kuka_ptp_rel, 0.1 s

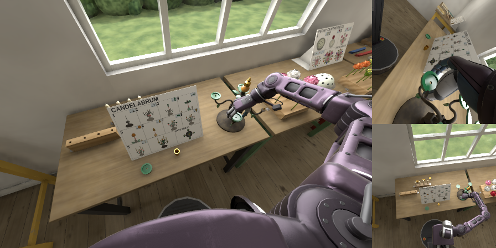R joints 76 68 -94 79 126 -65 -92, 456 -325 199, 5 -1 -100, 4 100 -1, 49, tips 13 8 104, 20 69 105, 6 70 105, -9 36 47, -18 35 42. Torso joints 786. Base. Camera 122 -17 696, 56 -11 -82, -19 -98 0

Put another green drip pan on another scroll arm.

PTP_REL {A1 -0.27, A2 -0.11, A3 0.01, A4 -0.17, A5 0.04, A6 0.17, A7 -0.21}
GRIP(33.9)
